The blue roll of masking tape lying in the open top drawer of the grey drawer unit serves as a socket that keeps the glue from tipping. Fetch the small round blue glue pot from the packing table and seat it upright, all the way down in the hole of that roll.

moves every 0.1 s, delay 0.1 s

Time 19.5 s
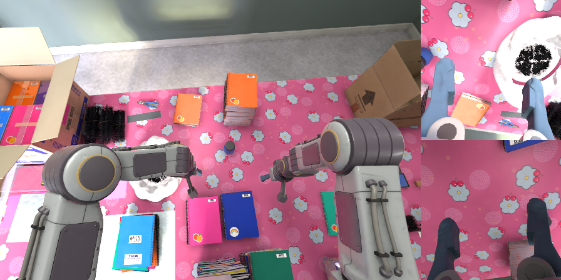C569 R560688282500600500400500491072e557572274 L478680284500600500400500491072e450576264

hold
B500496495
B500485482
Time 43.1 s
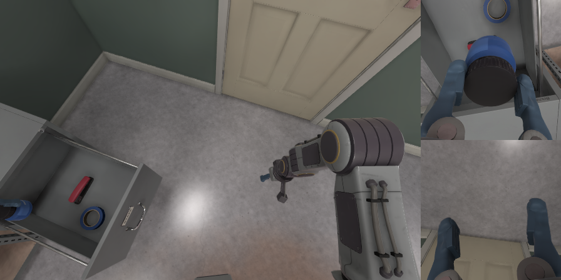C569 R560688282500600500400500491072e557572274 L349652251500600500423500436049e392560222

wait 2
R500503500e501503500 L500503500e500503500
R500508500e501508500 L500508500e500507500
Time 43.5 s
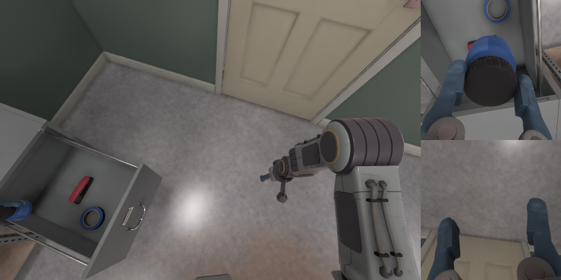C569 R560688282500600500400500491072e557572274 L349652251500600500423500436049e392560222

R500514500e500514500 L500514500e500514500
R500520500e500520500 L500519500e501519500
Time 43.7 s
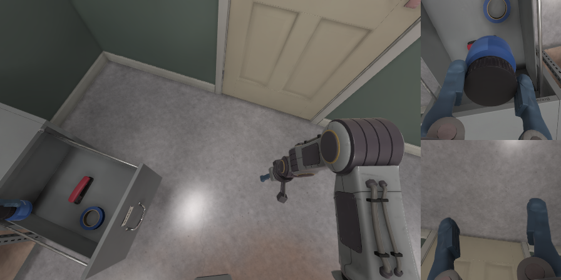C569 R560688282500600500400500491072e557572274 L349652251500600500423500436049e392560223

R500526500e500526500 L500525500e500525500
R500531500e500531501 L500530500e499529501
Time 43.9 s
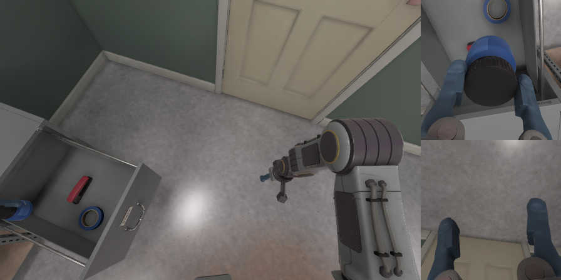C569 R560688282500600500400500491072e557573274 L349652251500600500423500436049e392561223

R500531500e500531501 L500530500e499529501
R500530500e500530501 L500529500e499528501
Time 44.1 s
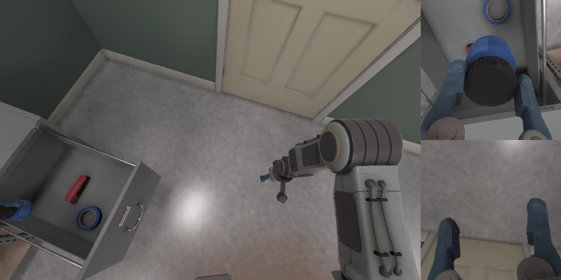C569 R560689282500600500400500491072e557573274 L349653251500600500423500436049e392561223

R500526500e500526500 L500526500e500526500
R500527500e500527500 L500527500e500527500
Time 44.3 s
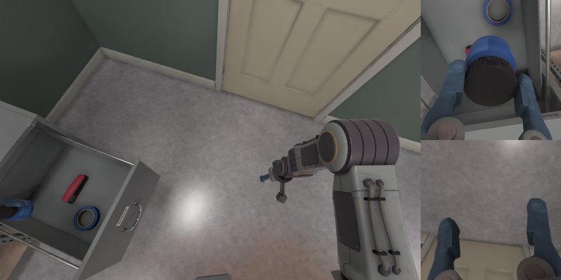C569 R560689282500600500400500491072e557575274 L349654251500600500423500436049e391562223

R500527500e500527500 L500527500e500527500
R500527500e500527500 L499525500e500526500
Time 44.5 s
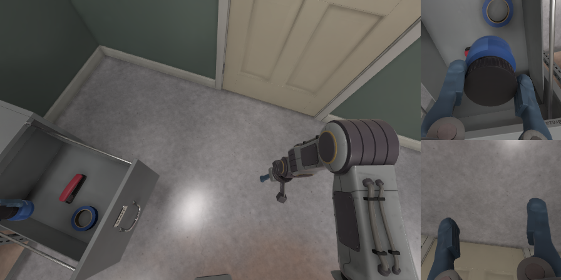C569 R560689282500600500400500491072e557575274 L349654251500600500423500436049e391562223

R499526500e500526500 L499525500e500526500
R499525501e500525500 L499524500e500525500
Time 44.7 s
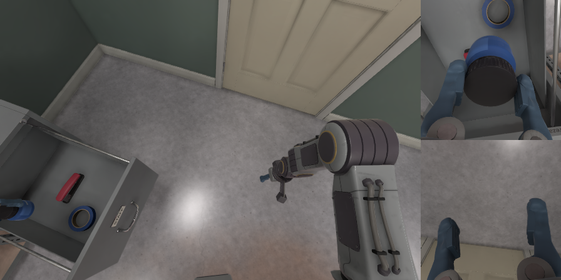C569 R560689282500600500400500491072e557575274 L349654251500600500423500436049e391562223

R500524500e500524500 L500524500e500525500
R500525500e500525500 L500524500e500525500
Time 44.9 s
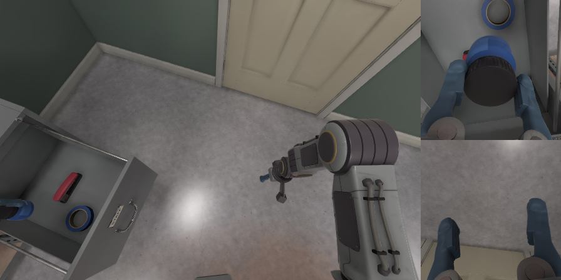C569 R560689282500600500400500491072e557575274 L349654251500600500423500436049e391562223

R500526500e500526500 L500526500e500526500
R500527500e500527500 L500526500e500526500
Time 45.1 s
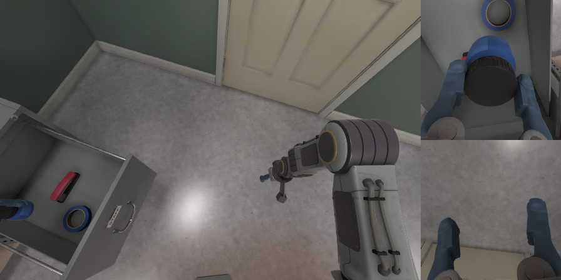C569 R560689282500600500400500491072e557574274 L349654251500600500423500436049e391561223

R500526500e500526500 L500525500e500526500
R500526500e500526500 L500526500e500526500
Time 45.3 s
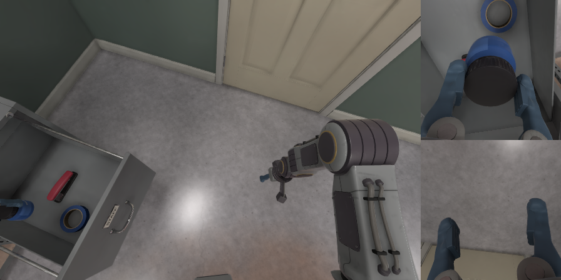C569 R560689282500600500400500491072e557575274 L349654251500600500423500436049e391562223

R500526500e500526500 L500526500e500526500
R500526500e500526500 L500525500e500526500
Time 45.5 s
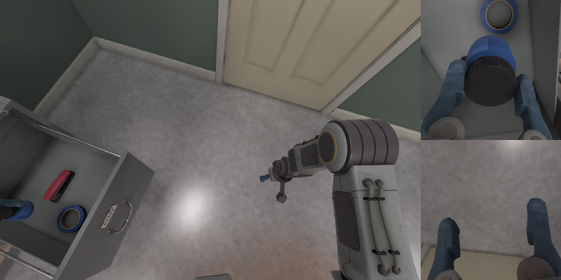C569 R560689282500600500400500491072e557574274 L349654251500600500423500436049e391561223

R499526500e500526500 L500525500e500526500
R499525500e500525500 L500524500e500525500
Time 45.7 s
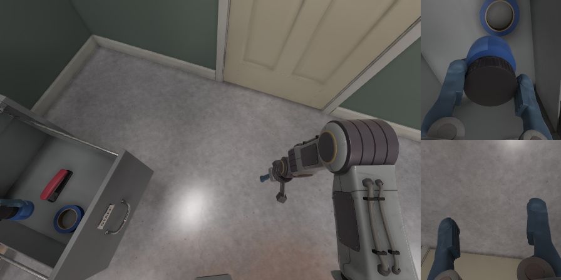C569 R560689282500600500400500491072e557575274 L349654251500600500423500436049e391562223

R500523500e500523500 L500523500e501524500
R500519500e500519499 L499518501e502521499
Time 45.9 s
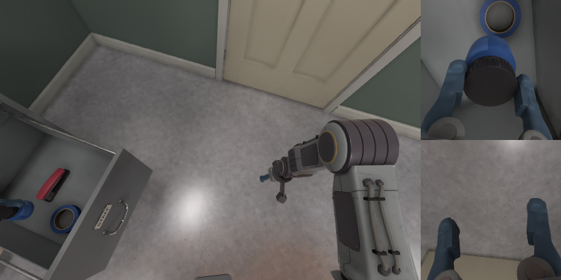C569 R560689282500600500400500491072e557574274 L349654251500600500423500436049e392562223

R500513500 L499512501e501516500
hold
